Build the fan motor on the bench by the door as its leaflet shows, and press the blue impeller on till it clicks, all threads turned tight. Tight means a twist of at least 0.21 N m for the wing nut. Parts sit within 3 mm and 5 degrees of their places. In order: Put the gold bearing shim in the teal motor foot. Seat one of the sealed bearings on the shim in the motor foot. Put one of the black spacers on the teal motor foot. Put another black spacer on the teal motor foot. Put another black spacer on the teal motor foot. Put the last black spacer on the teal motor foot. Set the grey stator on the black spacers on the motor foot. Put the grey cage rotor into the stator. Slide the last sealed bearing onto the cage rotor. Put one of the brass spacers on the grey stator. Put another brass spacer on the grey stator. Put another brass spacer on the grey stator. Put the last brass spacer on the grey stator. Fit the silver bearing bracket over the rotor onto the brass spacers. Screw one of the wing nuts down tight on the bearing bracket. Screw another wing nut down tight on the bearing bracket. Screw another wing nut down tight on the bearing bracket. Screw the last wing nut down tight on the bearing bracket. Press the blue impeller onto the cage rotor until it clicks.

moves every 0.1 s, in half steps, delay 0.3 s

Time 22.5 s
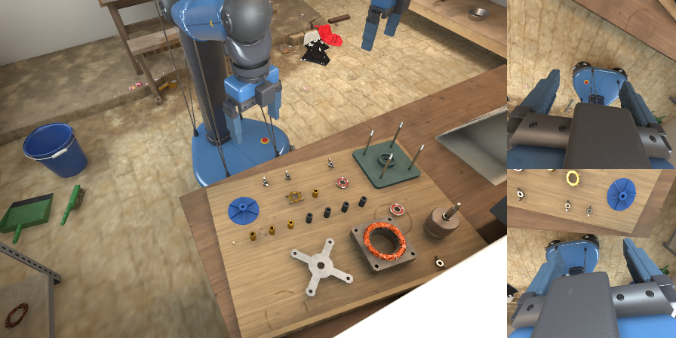C552 R497612365500600500423500436094e458574431 L584612443500600500423500436094e540576506

hold
R494500509
R484504524
R472508545498500499500
R459510566495500496500
R449514581493500495500
R444516588493500497500
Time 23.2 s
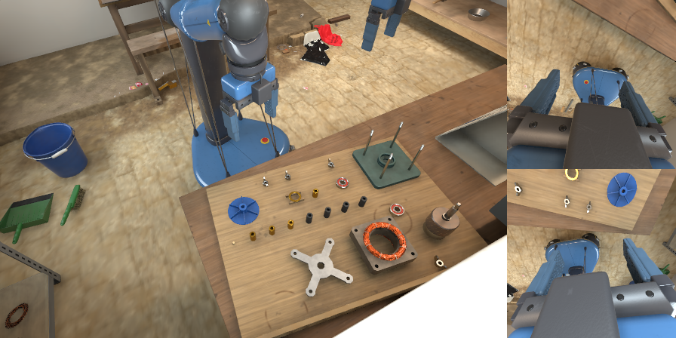C552 R494612370500600499423500436094e454577436 L584612443500600500423500436094e540576506

R443516591496500499500
R443516591
R443518591502500501500
R443518591506500502500
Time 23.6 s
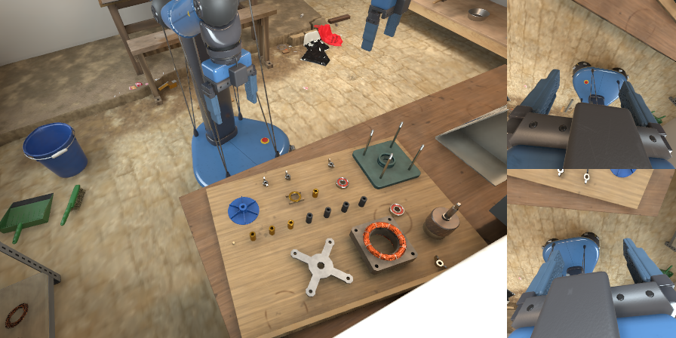C552 R482616389503600494423499436094e442585456 L584612444500600500423500436094e540576506

R440518593507500505500
R440518593509500506500
R442516593
R443516591
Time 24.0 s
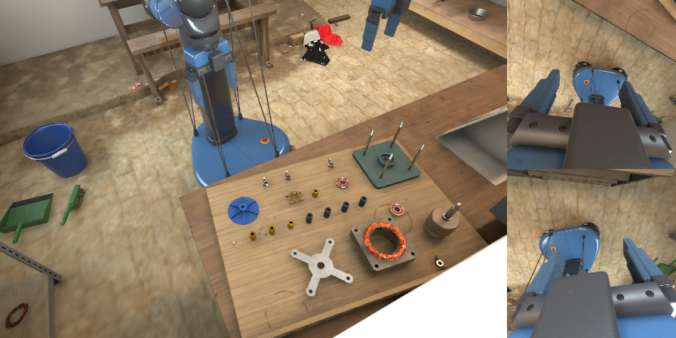C552 R469619409502600497423499436094e430587476 L584612443500600500423500436094e540576506

R444516588502500501500
R446516584
R456512569
R470508548
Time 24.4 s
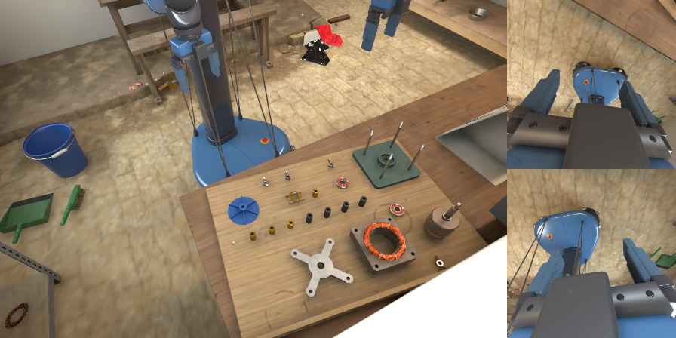C552 R456623429500600500423500436094e419582498 L584612443500600500423500436094e540576506

R483504526
R494502510
hold
hold
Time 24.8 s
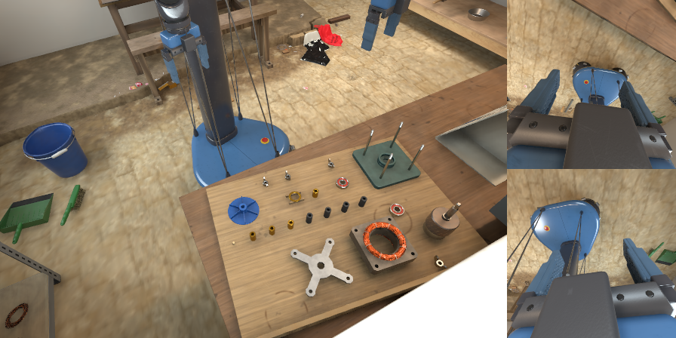C552 R449625441500600500423500436094e413575511 L583612444500600500423500436094e540576506

hold
R500500500 B501499498
B505498492
B511496484
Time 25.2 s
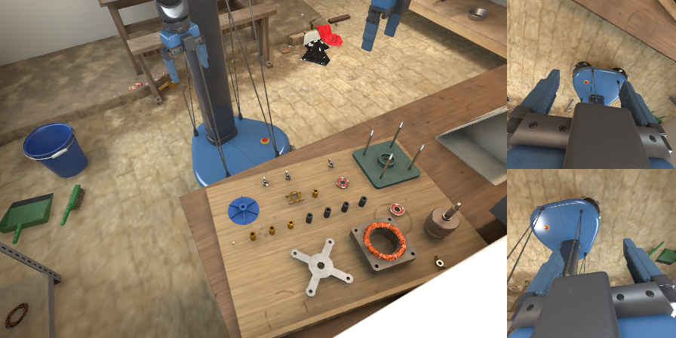C552 R449625441500600500423500436094e412575511 L584612443500600500423500436094e540576506

B516493476
B521491468
B525489461
B529487455
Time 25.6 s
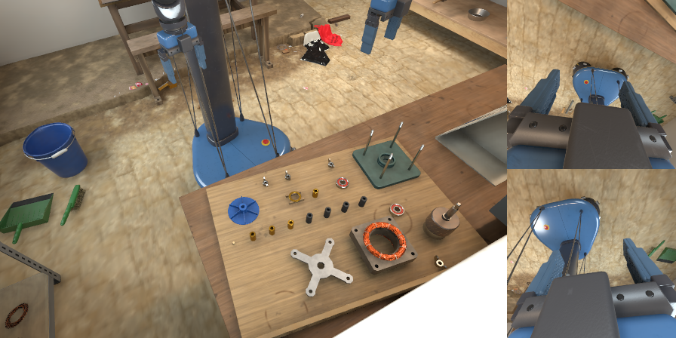C552 R447625438500600500420500440094e413575509 L581611434500600500420500439094e540576498

B532486450
L498498500 B534485446
B536483443
B538482440
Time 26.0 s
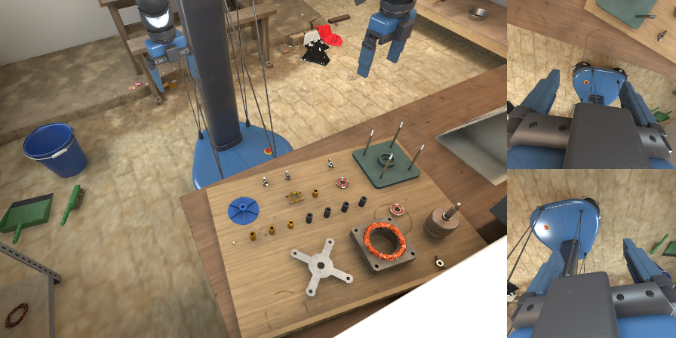C552 R439625427500600500413500451094e416575502 L572612405500600500413500451094e540576474

B538482439
B538482439
B537483441
B536484443
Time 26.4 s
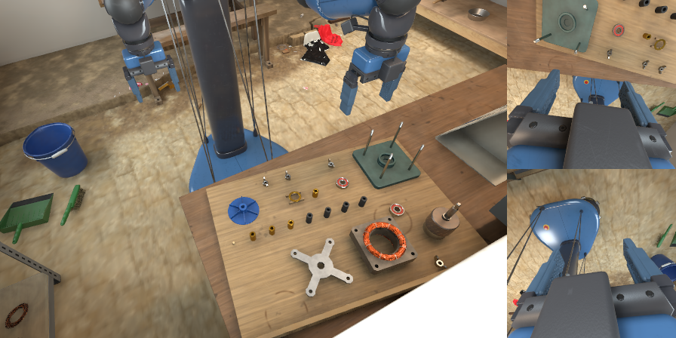C552 R427625415500600500405500467094e417575494 L553612369500600500405500467094e534576443

B534484447
B531486451
B527488456
B524490462
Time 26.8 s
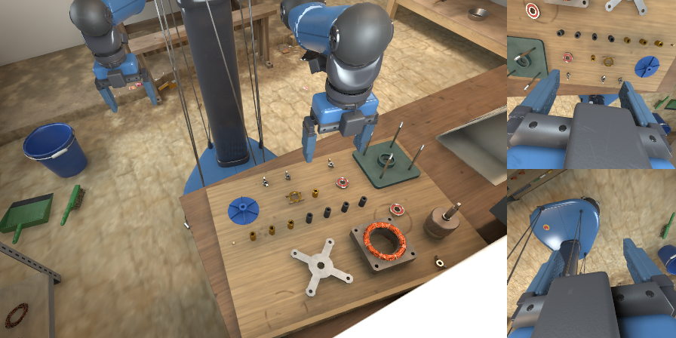C552 R412625405500600500401500484094e417575485 L529612338500600500401500484094e524576415

B520491470
B515494477
B509496485
hold
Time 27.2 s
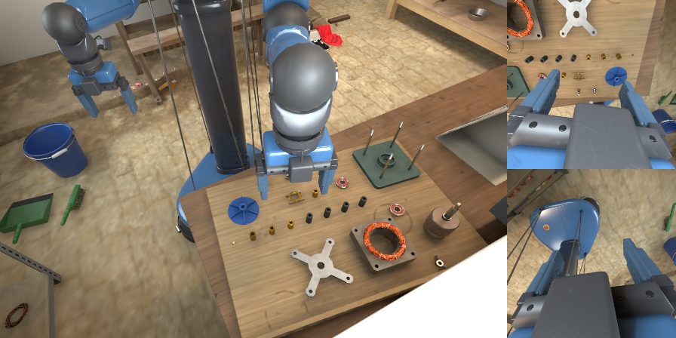C552 R402625400500600500400500496094e416575479 L510612320500600500400500496094e514576397

hold
hold
hold
hold
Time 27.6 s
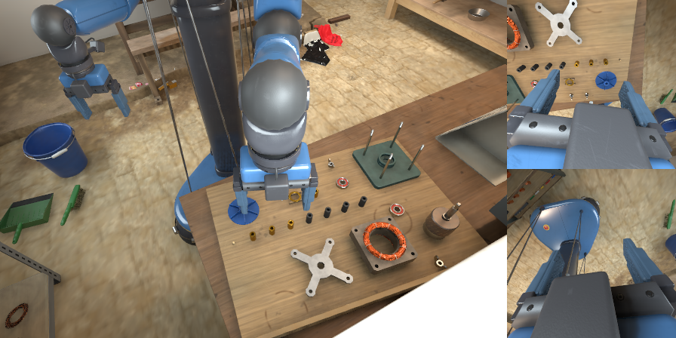C552 R399625400500600500400500499094e415575478 L505612317500600500400500499094e511576393

hold
hold
hold
hold
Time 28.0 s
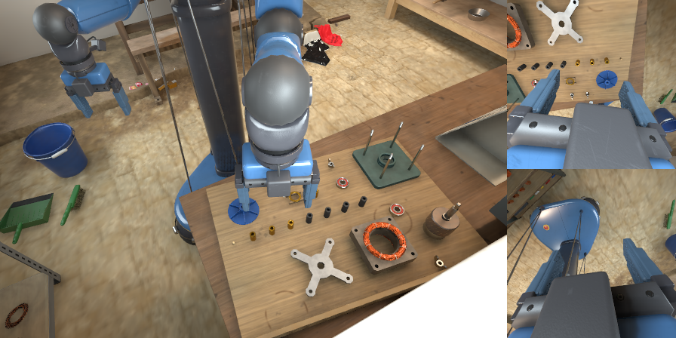C552 R400625400500600500400500499094e415575478 L505612317500600500400500499094e511576393

hold
E513505
E539515
E573528
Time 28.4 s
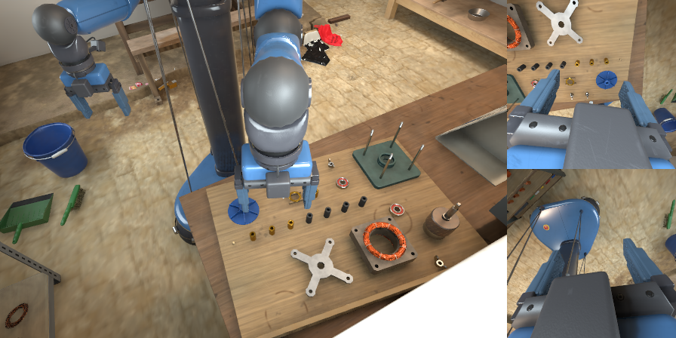C552 R400625400500600500400500499094e415575478 L505611317500600500400500499094e511576393

E604539
E624547
E630549
E620545
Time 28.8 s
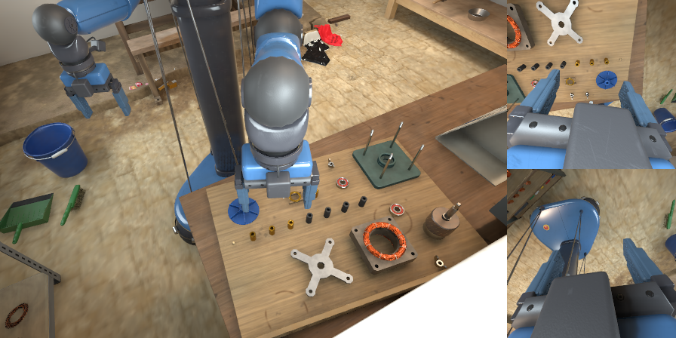C552 R400625400500600500400500499094e415575478 L505612317500600500400500499094e511576393

E596536
E561523
hold
hold
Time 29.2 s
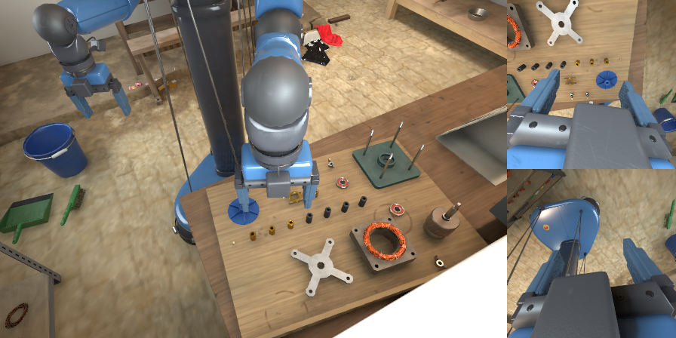C552 R400625400500600500400500499094e415575478 L505612317500600500400500499094e511576393

hold
hold
hold
hold
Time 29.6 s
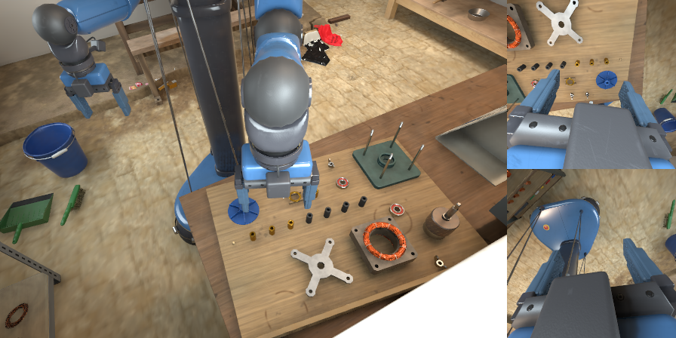C552 R400625400500600500400500499094e415575478 L505612317500600500400500499094e511576393

L503510509500512500460
L509522523500528500460
L516540537500546500460
L522554550500562500500
L526560558500572500500
L527564561500576500461
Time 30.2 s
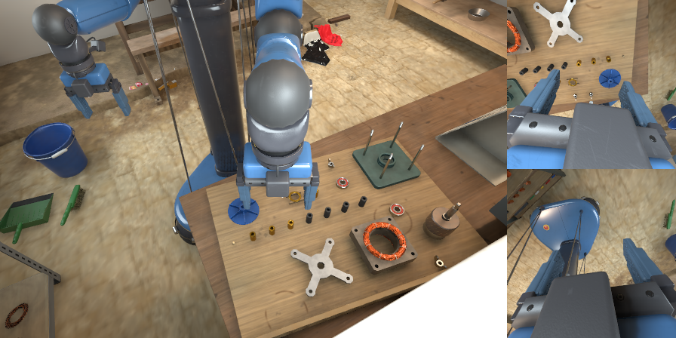C552 R400625400500600500400500499094e415575478 L506614319500600500400500509094e512578396

L526566563500578500500
L526566563500578500500
L525562557498576499500
L522558553498570499500
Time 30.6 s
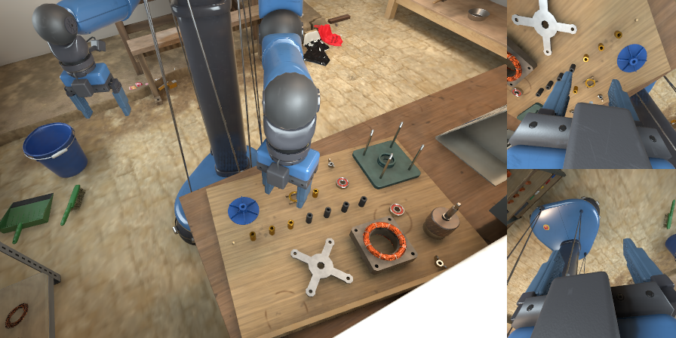C552 R400625400500600500400500499094e415575478 L512629333500600500423500564054e514584414

L517544543500552500500
L510528528500534500500
L506514513500518500500
hold
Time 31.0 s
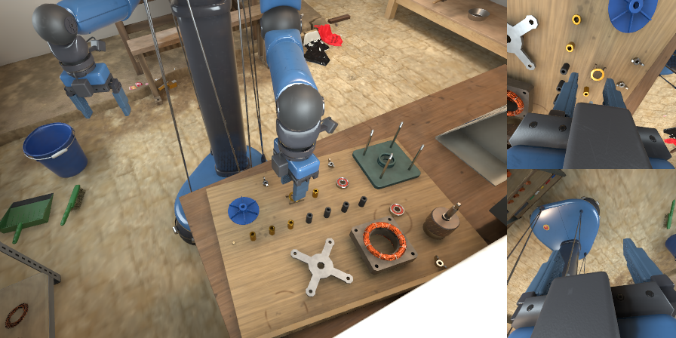C552 R400625400500600500400500499094e415575478 L517642346500600500467500594041e515586426

hold
hold
L497510501
L496524499
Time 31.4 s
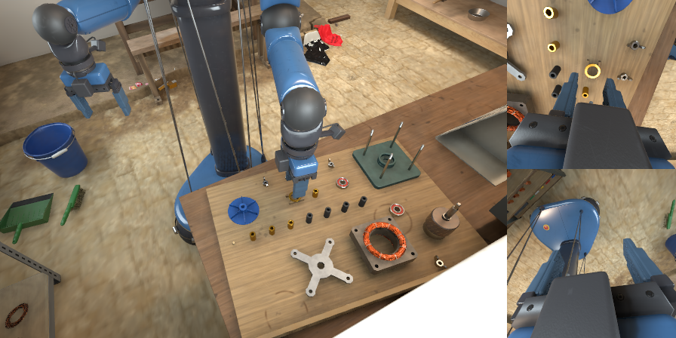C552 R400625400500600500400500499094e415575478 L519645348500600500478500598041e515586428

L494542501
L493552500
L494546498
L497532498
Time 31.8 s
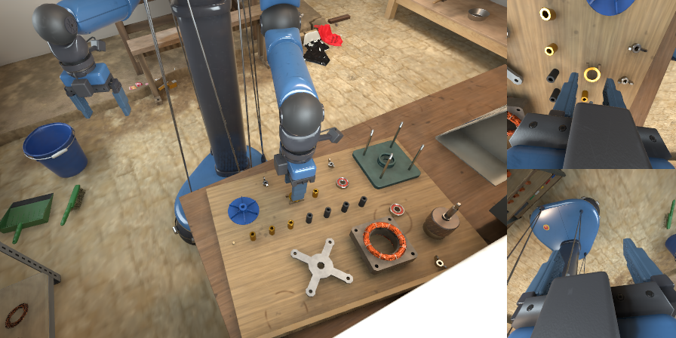C552 R400625400500600500400500499094e415575478 L518650348500600500478500598041e515586428

L500522500
L500514500
L499506502
L500504500
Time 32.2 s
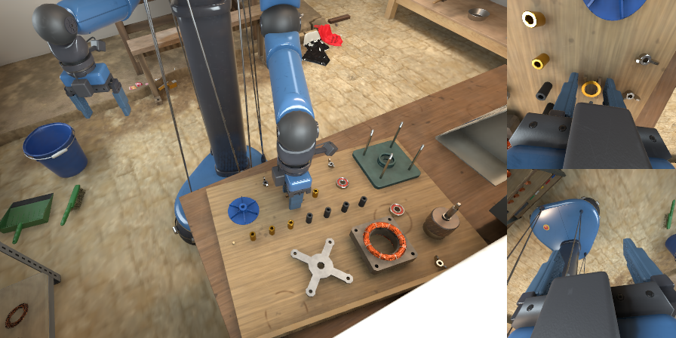C552 R400625400500600500400500499094e415575478 L517659348500600500478500598041e515586427

hold
L500504500500500500497
hold
hold
hold
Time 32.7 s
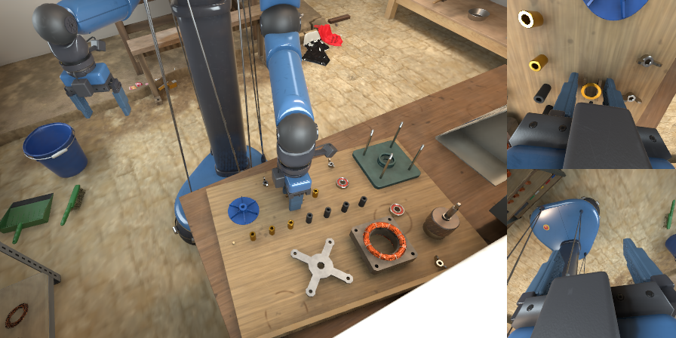C552 R400625400500600500400500499094e415575478 L517659348500600500478500598041e515586426

L499504502500500500497
hold
L500504500500500500497
hold
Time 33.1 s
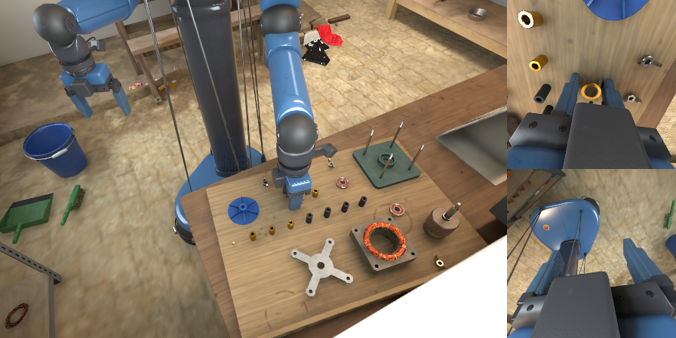C552 R400625400500600500400500499094e415575478 L517659348500600500478500598035e514586426

L500504500500500500497
hold
hold
hold
hold
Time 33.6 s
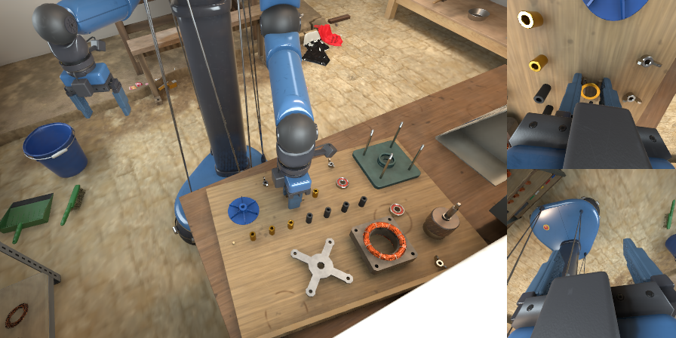C552 R400625400500600500400500499094e415575478 L517659348500600500478500598031e514586426

hold
L502490501
L502476501
L508468503
L516466505
L522468510
L527474510
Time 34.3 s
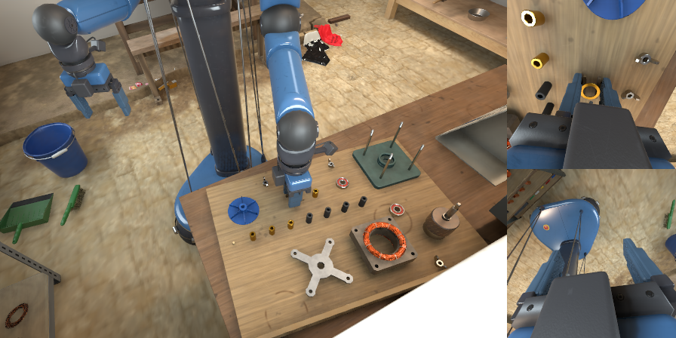C552 R400625400500600500400500499094e415575478 L517656348500600500478500598031e515586428

L531480511
L533484512
L534484513
L534484513
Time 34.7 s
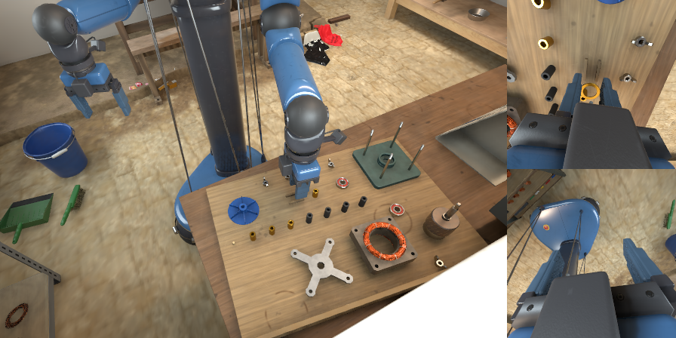C552 R400625400500600500400500499094e415575478 L522649350500600500478500598031e515587430

L534484513
L533484515
L533484515
L534484513
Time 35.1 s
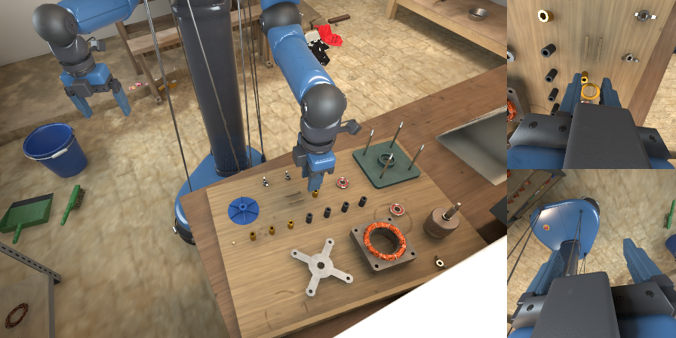C552 R400625400500600500400500499094e415575478 L530646353500600500478500598031e515587431

L534486513
L533486512
L533484512
L534484513
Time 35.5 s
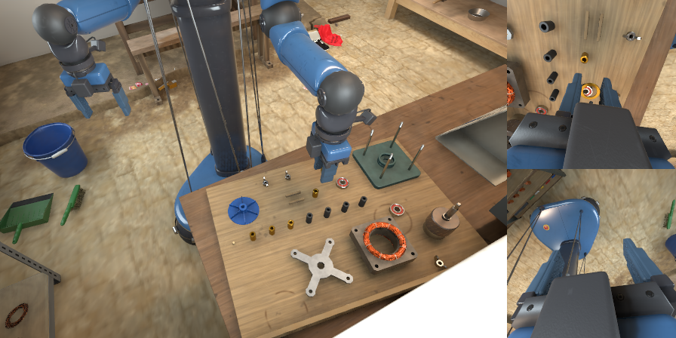C552 R400625400500600500400500499094e415575478 L538642356500600500478500598031e515587433

L534484513
L534482513
L534484513
L536484511
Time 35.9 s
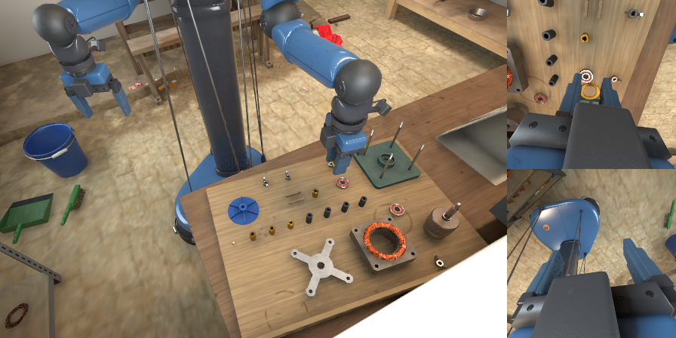C552 R400625400500600500400500499094e415575478 L545639359500600500478500598031e515587433

L533484512
L532484514
L534484513
L534484513
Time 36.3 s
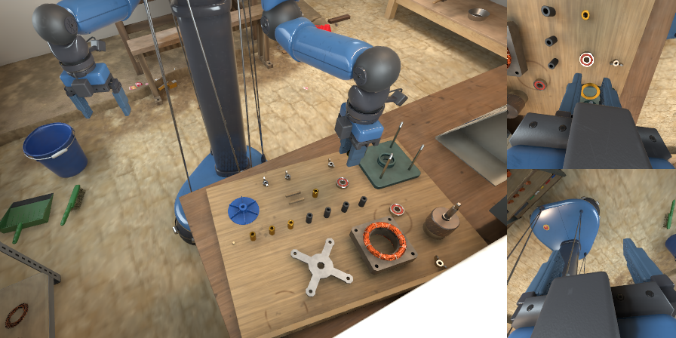C552 R400625400500600500400500499094e415575478 L553635362500600500478500598031e516587432

L534486513
L534486513
L534488513
L536490514
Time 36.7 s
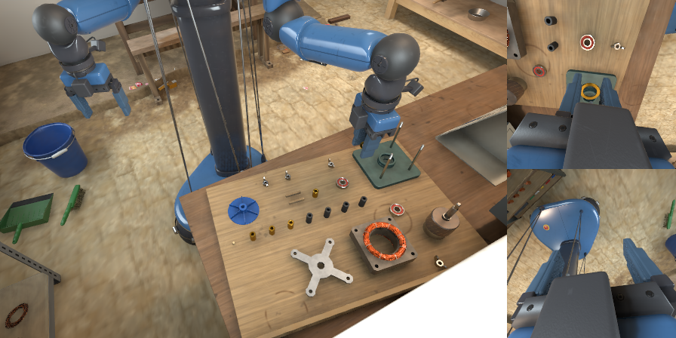C552 R400625400500600500400500499094e415575478 L560632365500600500478500598031e517587430

L536492514
L537492513
L537494513
L536498514
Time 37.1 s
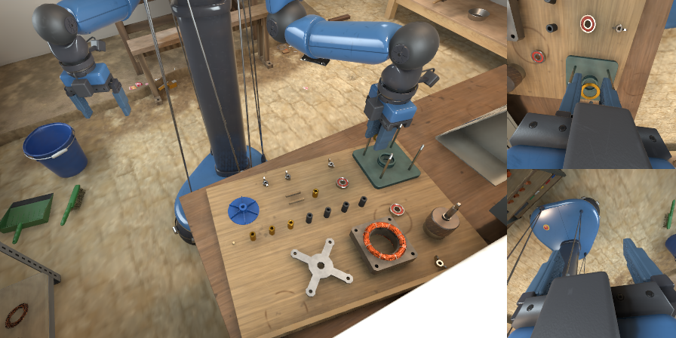C552 R400625400500600500400500499094e415575478 L568629368500600500478500598031e520586429

L533506515
L530516513
L520524506
L508528503
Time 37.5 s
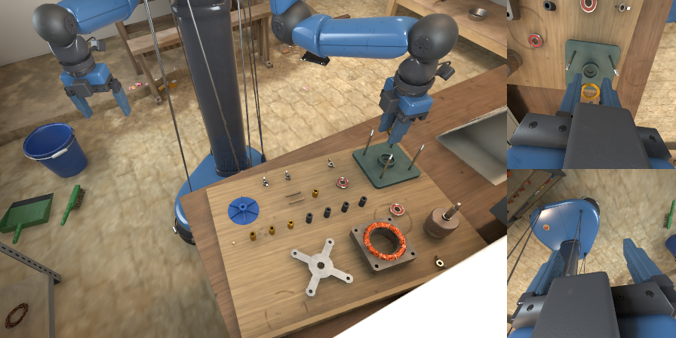C552 R400625400500600500400500499094e415575478 L576629371500600500478500598031e522586427

L502526501
L499524502
L500522500
L500522500
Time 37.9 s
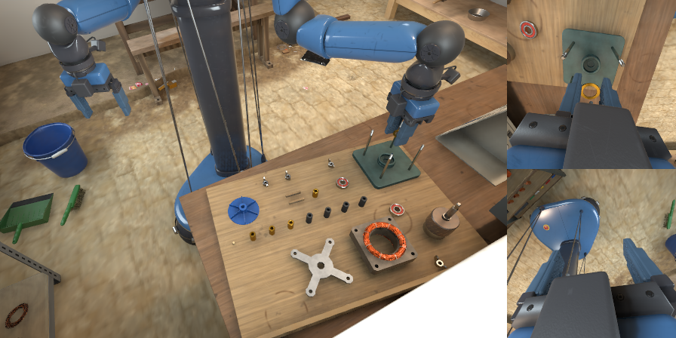C552 R400625400500600500400500499094e415575478 L580634372500600500478500598031e523586427

L500522500
L500522500
L500520500
L500520500
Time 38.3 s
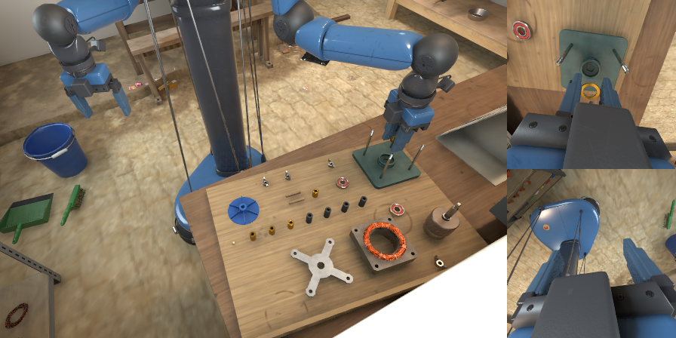C552 R400625400500600500400500499094e415575478 L580639372500600500478500598031e522586427

L500520500
L500518500
L500510500
hold
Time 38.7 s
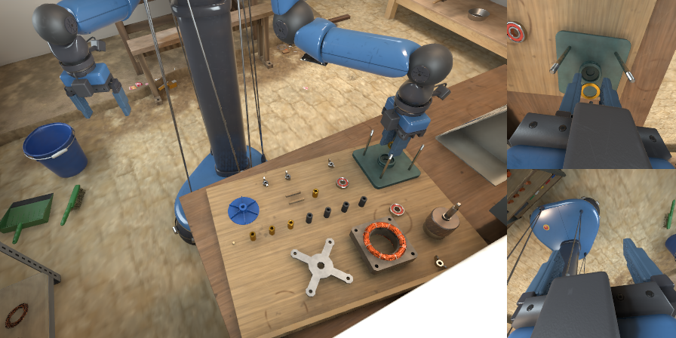C552 R400625400500600500400500499094e415575478 L580644372500600500478500598031e522586427

L500500500
hold
L500500500
L497508498
L495516497
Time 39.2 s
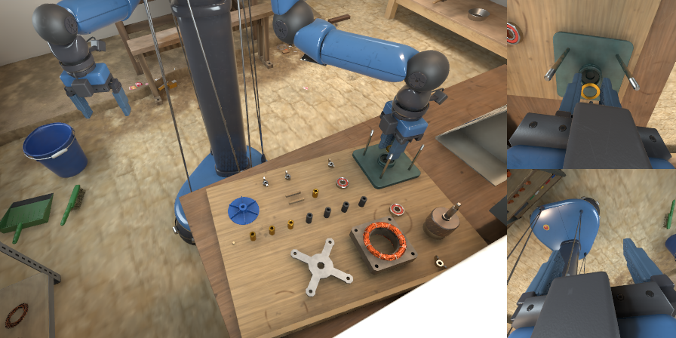C552 R400625400500600500400500499094e415575478 L580646372500600500478500598031e522586427

L497518498
L498518499
L500518500
L500514500
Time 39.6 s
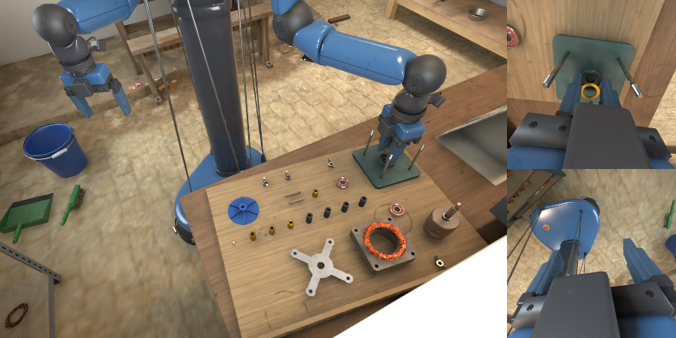C552 R400625400500600500400500499094e415575478 L579649372500600500478500598031e522586427

L500508500
hold
hold
L500502500500500500508
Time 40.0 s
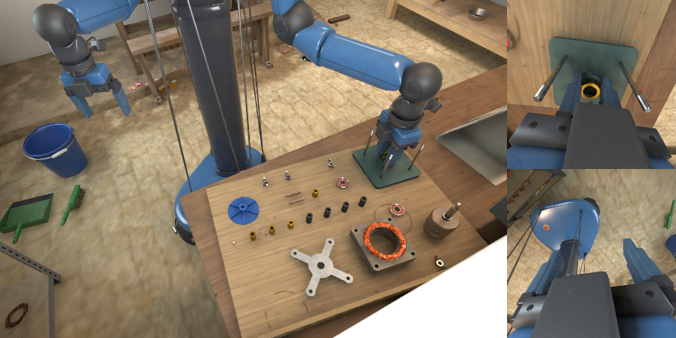C552 R400625400500600500400500499094e415575478 L579652371500600500478500598031e522586427

hold
hold
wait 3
L499494502
L499478502
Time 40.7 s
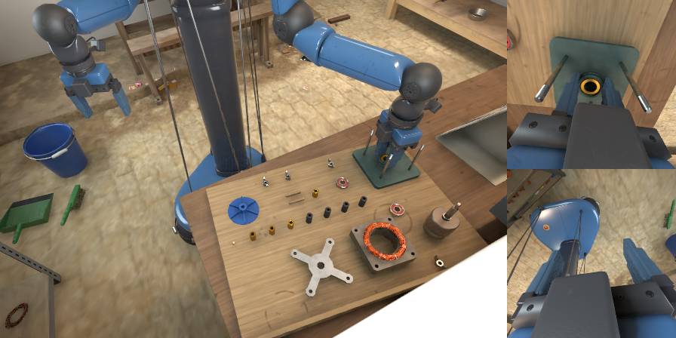C552 R400625400500600500400500499094e415575478 L579652371500600500478500598039e522586427

L502456501
L500436500
L498422499
L494416498
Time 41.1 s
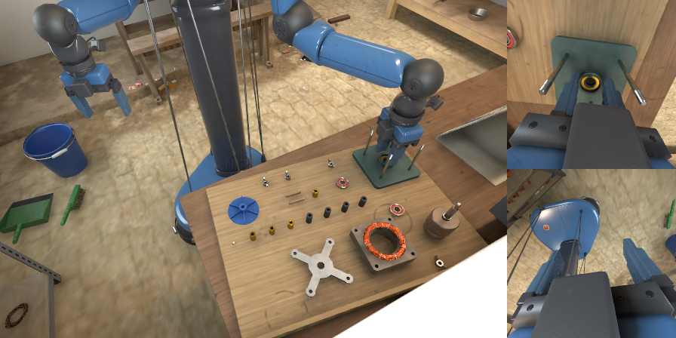C552 R400625400500600500400500499094e415575478 L579647372500600500478500598039e522586427

L474432488500500500504
L442466471
L420502462
L416532461
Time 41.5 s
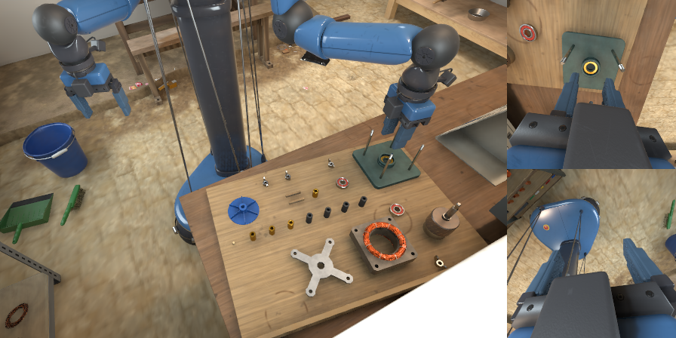C552 R400625400500600500400500499094e415575478 L577631370501600500478501598039e522586427

L422552465
L432558469
L446552476
L463538483
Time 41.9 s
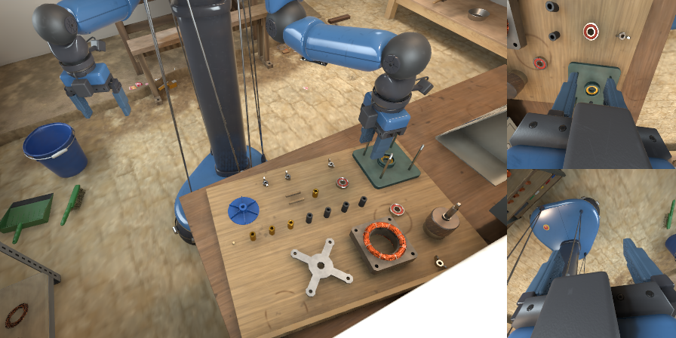C552 R399625400500600500400500499094e415575478 L559636362501600500478500598043e518587430

L478522490
hold
hold
hold
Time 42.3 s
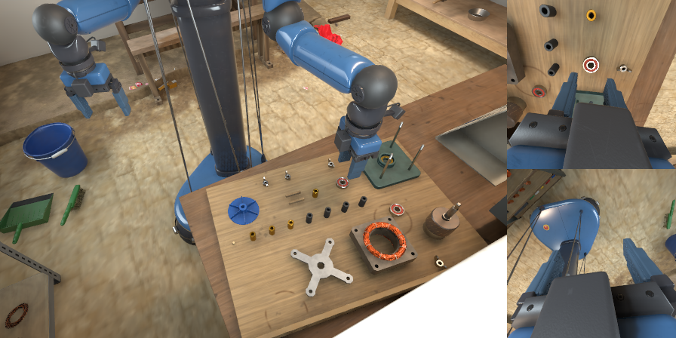C552 R400625400500600500400500499094e415575478 L551644358501600500478500598043e516587431

L500512500
L499526497
L499542497
L499552497
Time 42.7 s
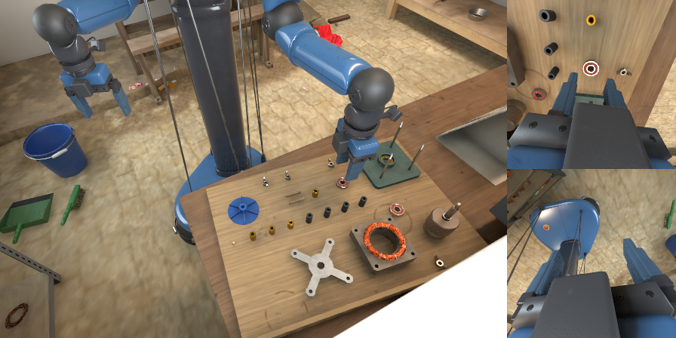C552 R400625400500600500400500499094e415575478 L550645358500600500478500598043e516587431

L500544500
L500528500500500500484
L500516500
hold
